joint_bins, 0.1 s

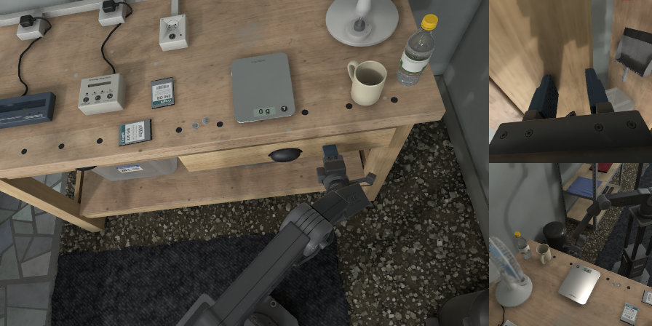R joints 4 78 68 115 52 122, 605 107 30, 67 67 -33, -23 -24 -94, 40. Camera 182 -128 1068, 22 37 -90, 65 -75 -15

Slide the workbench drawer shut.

125 133 118 130 128 131 110
